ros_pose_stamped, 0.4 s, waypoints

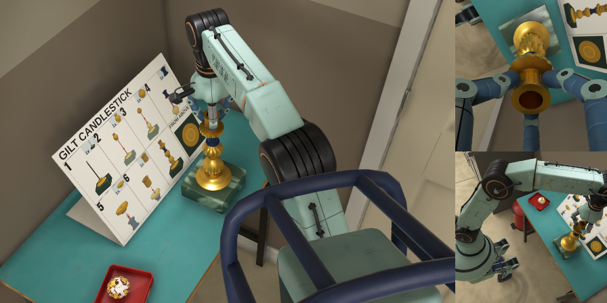R 428 -300 273, 0 0 -100, 55 -83 -1, 29, tips 0 -23 146, 19 11 146, -19 11 146. Base. Camera 1 430 1144, 30 -57 -76, -89 -47 0
pose: {position: {x: 0.4279, y: -0.2998, z: 0.2728}, orientation: {x: -0.957, y: -0.289, z: 0.002, w: 0.002}}
gripper: {position: 0.0286}
thumb: {thumb_x: 0.0000, thumb_y: -0.0225, thumb_z: 0.1457}
index: {index_x: 0.0191, index_y: 0.0112, index_z: 0.1461}
middle: {middle_x: -0.0190, middle_y: 0.0115, middle_z: 0.1458}
base: {forward: 0.0000, left: 0.0000, turn_left: 0.000}

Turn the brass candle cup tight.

pose: {position: {x: 0.4279, y: -0.2997, z: 0.2737}, orientation: {x: -0.990, y: 0.140, z: 0.002, w: 0.003}}
gripper: {position: 0.0136}
thumb: {thumb_x: 0.0000, thumb_y: -0.0088, thumb_z: 0.1395}
index: {index_x: 0.0008, index_y: 0.0002, index_z: 0.1360}
middle: {middle_x: -0.0019, middle_y: 0.0013, middle_z: 0.1364}
base: {forward: 0.0001, left: 0.0000, turn_left: 0.000}
